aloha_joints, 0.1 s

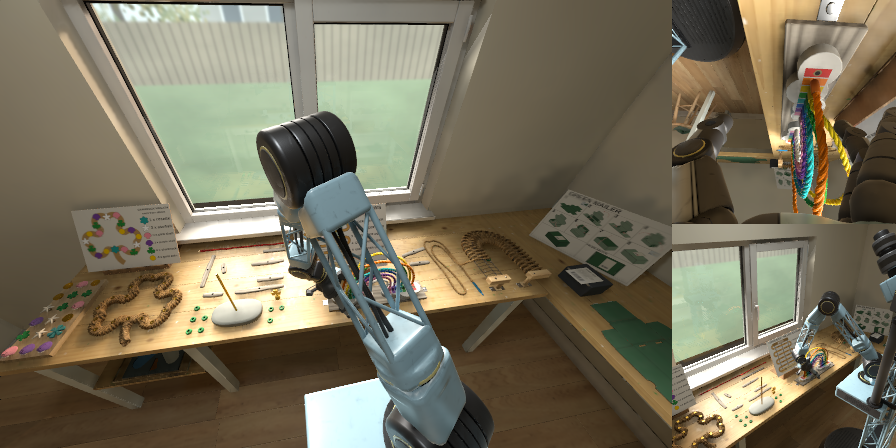R joints -33 36 -10 128 -41 40 64, 507 45 106, -2 -57 -82, 100 -4 0, 141, tips 0 -83 176, 30 125 157, 0 81 178, -30 125 157. Torso joints 504. Base. Camera 24 188 905, 75 -14 -65, -19 -98 0
[-0.570, 0.633, -0.168, 2.236, -0.718, 0.705, 1.117, 0.92, 0.000, -0.083, 0.176, 0.030, 0.125, 0.157, 0.000, 0.081, 0.178, -0.030, 0.125, 0.157, 0.504, 0.000, 0.000, 0.000]

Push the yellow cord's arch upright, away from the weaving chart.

[-0.582, 0.629, -0.174, 2.262, -0.725, 0.689, 1.137, 0.92, 0.000, -0.083, 0.176, 0.030, 0.125, 0.157, 0.000, 0.081, 0.178, -0.030, 0.124, 0.157, 0.504, 0.000, 0.000, 0.000]
